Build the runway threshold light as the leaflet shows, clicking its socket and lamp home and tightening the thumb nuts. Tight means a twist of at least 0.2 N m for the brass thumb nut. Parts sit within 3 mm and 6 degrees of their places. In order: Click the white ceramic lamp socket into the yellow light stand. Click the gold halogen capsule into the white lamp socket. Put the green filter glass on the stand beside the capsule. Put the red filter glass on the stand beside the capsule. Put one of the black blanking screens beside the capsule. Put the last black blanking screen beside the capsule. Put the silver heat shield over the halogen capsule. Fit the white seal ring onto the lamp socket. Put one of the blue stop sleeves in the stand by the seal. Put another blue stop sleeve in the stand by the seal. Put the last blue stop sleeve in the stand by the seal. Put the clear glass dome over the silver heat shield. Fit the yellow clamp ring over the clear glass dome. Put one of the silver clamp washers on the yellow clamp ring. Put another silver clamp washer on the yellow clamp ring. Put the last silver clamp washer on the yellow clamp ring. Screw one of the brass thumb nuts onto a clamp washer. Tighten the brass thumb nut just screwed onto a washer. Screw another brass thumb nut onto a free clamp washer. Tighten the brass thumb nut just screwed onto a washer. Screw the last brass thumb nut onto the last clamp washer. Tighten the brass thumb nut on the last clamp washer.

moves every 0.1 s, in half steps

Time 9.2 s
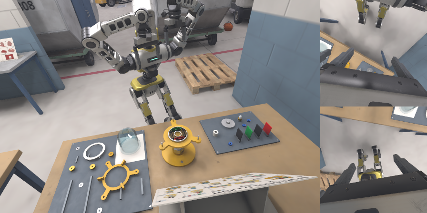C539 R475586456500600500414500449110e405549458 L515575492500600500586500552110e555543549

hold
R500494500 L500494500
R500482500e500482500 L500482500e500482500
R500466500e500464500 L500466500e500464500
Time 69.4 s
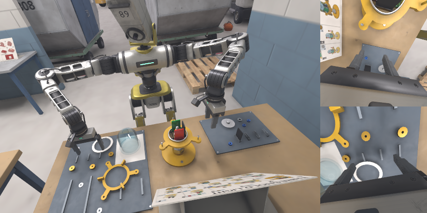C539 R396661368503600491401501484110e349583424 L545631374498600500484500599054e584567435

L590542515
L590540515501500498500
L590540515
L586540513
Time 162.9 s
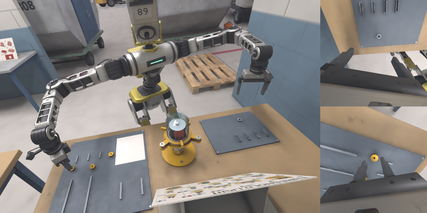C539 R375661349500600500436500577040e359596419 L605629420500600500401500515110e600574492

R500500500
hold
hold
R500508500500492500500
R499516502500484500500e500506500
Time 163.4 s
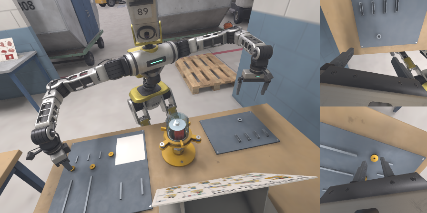C539 R375661349500600500435500576040e359596419 L605629420500600500401500515110e600574492

R499520502501480498500e501506498
R499520502500480500500e501504498
R499524502500488500500
R501528503
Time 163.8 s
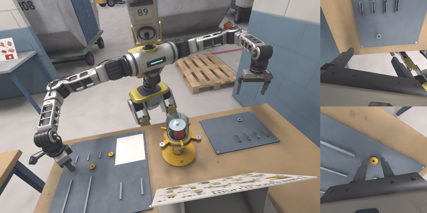C539 R375666349500600500425500567040e359597418 L605629420500600500401500515110e600574492

R500518500
R500506500
hold
R500500500500500500461
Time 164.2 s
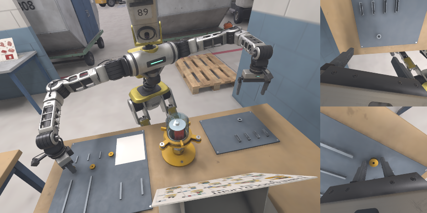C539 R375669349500600500425500567040e359597418 L605629420500600500401500515110e600574492

hold
hold
hold
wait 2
R500488500
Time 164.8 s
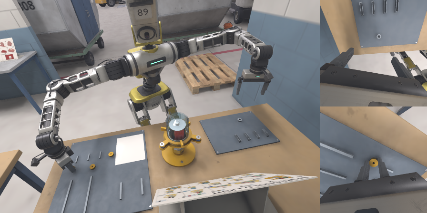C539 R375668349500600500425500567025e359597418 L605629420500600500401500515110e600574492

R504476502500498500500
R525466503500490500500
R552458502500478500500
R572460500500470500500
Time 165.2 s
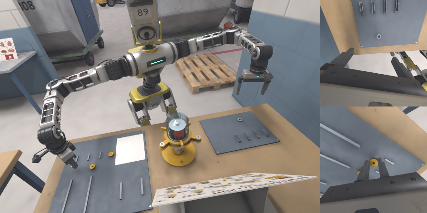C539 R383660350500600499418500558025e359596418 L605629420500600500401500515110e600574492

R582466503500466500500
R587468503500464500500e510492469
R587466503500464500500e514494465
R587466503500466500500
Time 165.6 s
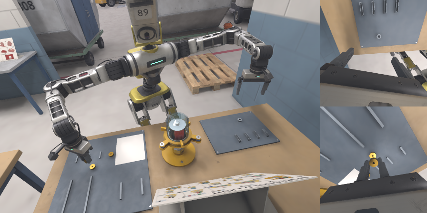C539 R402653350500600499406500534025e361594412 L605629420500600500401500515110e600574492

R586468505501466498500
R586470505503464499500
R585468502500464500500
R587468503500464500500
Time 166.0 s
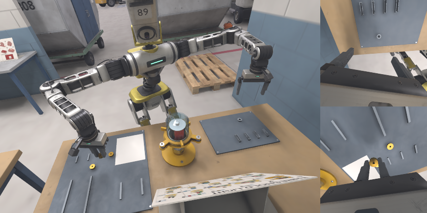C539 R421646351499600500400500507025e366588401 L605629420500600500401500515110e600574492

R587468503501464498500
R587468503501464498500
R587468503500466500500
R586468505500466500500e554462450
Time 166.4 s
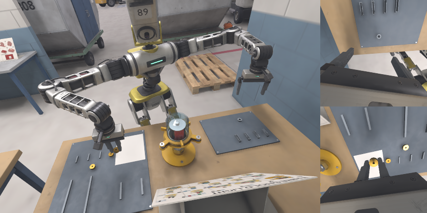C539 R440639352499600500402499480025e376582389 L605629420500600500401500515110e600574492

R584466504501464498500e556458455
R585466502499464497500e559462459
R587468503498464499500e565468460
R587468503500464500500
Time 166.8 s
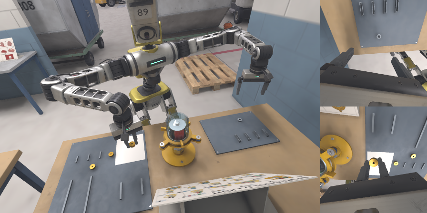C539 R459632352500600500411500454025e390573379 L605629420500600500401500515110e600574492

R587468503500466500500
R586468505500466500500
R584468504500464500500
R578470503501466498500
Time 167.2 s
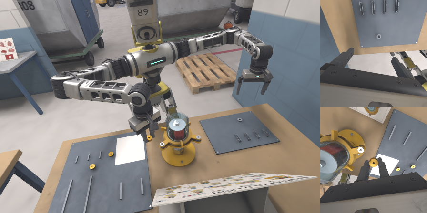C539 R478625353500600500427500432025e406568372 L605629420500600500401500515110e600574492

R572476502501472498500
R550490501498480499500e547486493
R530502501498488499500
R513504500500494500500
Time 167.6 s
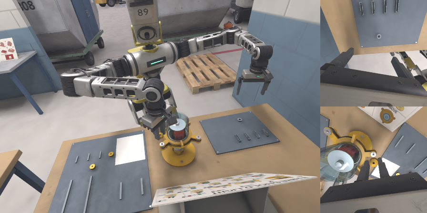C539 R488623353500600500437500422025e417565370 L605629420500600500401500515110e600574492

hold
hold
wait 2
R500516500
R500532500
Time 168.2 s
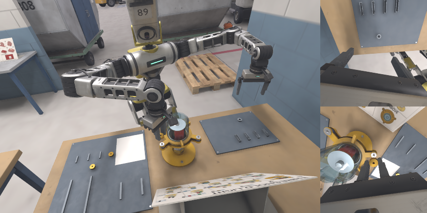C539 R488625353500600500437500422025e418566370 L605629420500600500401500515110e600574492

R499536497
R499532497
R500528500
R499522502500508500500
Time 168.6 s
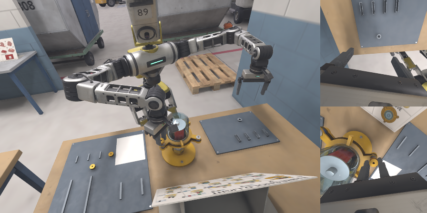C539 R488632353500600500437500422025e418569369 L605629420500600500401500515110e600574492

R500512500498546499500
R498504499500588500500e501490503
R498504499500606500500
R498504499500610500500
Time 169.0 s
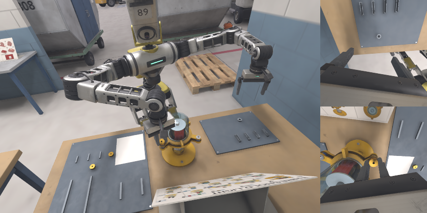C539 R488633353500600500406500466025e418568369 L605629420500600500401500515110e600574492

R498504499500612500500
R498504499500612500500e503486503
R498504499500612500500
R500504500500612500500
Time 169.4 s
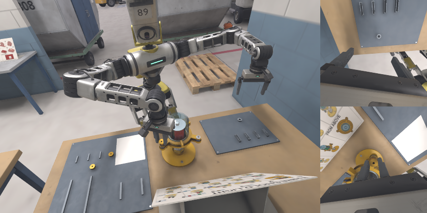C539 R488633353500600500412500547025e419566370 L605629420500600500401500515110e600574492

R500504500500612500500
R500504500500612500500e503486503
R500504500500610500500
R500504500500610500500
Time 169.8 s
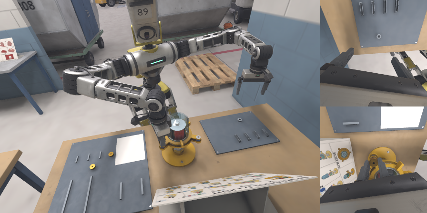C539 R488633353500600500475500597025e419563371 L605629420500600500401500515110e600574492

R500504500500612500500e504484506
R500504500500612500500
R500504500500612500500
R500504500500612500500
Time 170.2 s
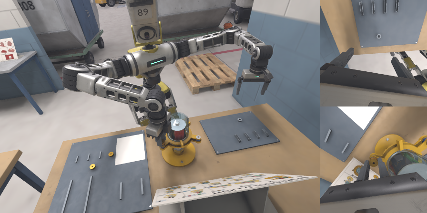C539 R488633353500600500555500583025e420560372 L605629420500600500401500515110e600574492

R500504500500612500500
R500504500500610500500e502498501
R500504500500610500500
R500504500500612500500e499504497
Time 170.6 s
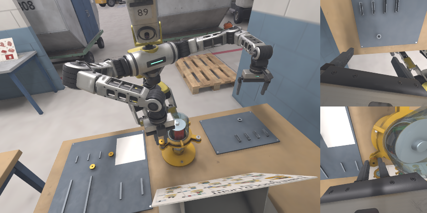C539 R488633353500600500599500516025e421559372 L605629420500600500401500515110e600574492

R500504500500612500500
R500504500500612500500
R500504500500612500500e501504498
R498504499500612500500
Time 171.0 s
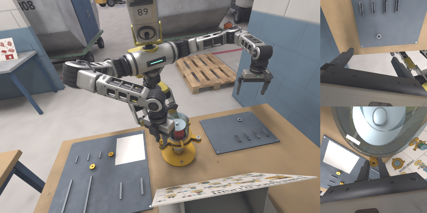C539 R488633353500600500578500437025e421559372 L605629420500600500401500515110e600574492

R498504499500612500500
R498504499500604500500
R498504499500564500500
R498504499500524500500
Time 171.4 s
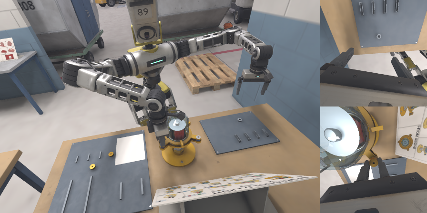C539 R488633353500600500520500402025e421557373 L605629420500600500401500515110e600574492

hold
hold
R498504499500454500510
R498504499500408500506
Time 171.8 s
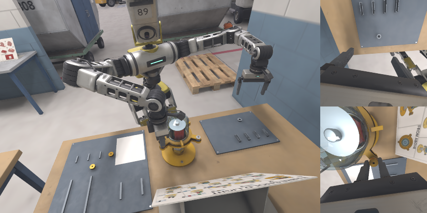C539 R488633353500600500531500405035e421558372 L605629420500600500401500515110e600574492

R500502500500390500500
R500498500500390500500
R500500500500390500500
R501500498500390500500e499510497
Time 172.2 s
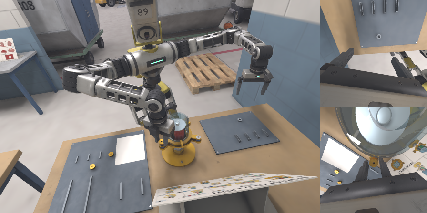C539 R488634353500600500591500459031e419562371 L605629420500600500401500515110e600574492

R500500500500390500500
R500498500500390500500
R500500500500390500500
R500500500500390500500
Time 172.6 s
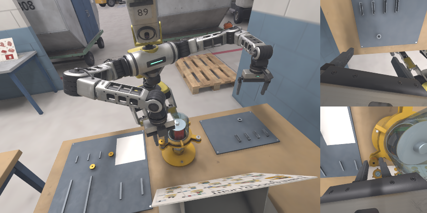C539 R488634353500600500592500540031e419565370 L605629420500600500401500515110e600574492

R500500500500388500500e496506498
R500500500500388500500
R500500500500390500500
R500500500500390500500
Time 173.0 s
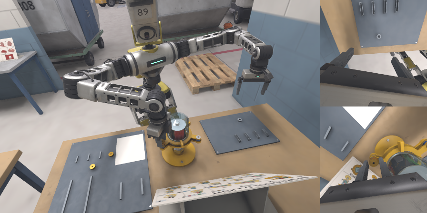C539 R488633353500600500531500595031e418567369 L605629420500600500401500515110e600574492

R500500500500390500500
R500500500500390500500e498506499
R500502500500390500500
R500500500500390500500
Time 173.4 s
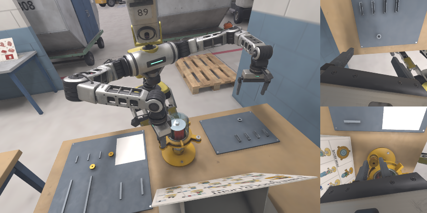C539 R488633353500600500451500587031e418569369 L605629420500600500401500515110e600574492

R500500500500390500500
R500500500500390500500e498504499
R500500500500390500500
R500498500500390500500
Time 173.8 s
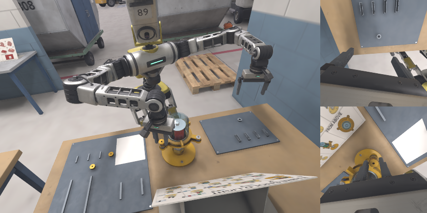C539 R488633353500600500402500522031e417571369 L605629420500600500401500515110e600574492

R500500500502390501500
R500500500500404500469
R500500500500482500500e502494501
R500500500500564500500
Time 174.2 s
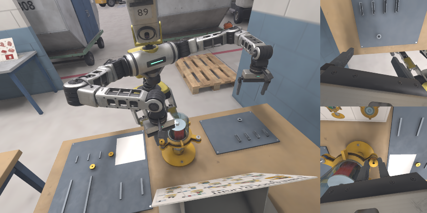C539 R488633353500600500405500468025e417572368 L605629420500600500401500515110e600574492

R500500500500602500500
R500500500500610500500
R500500500500610500500
R500500500500610500500e501488503
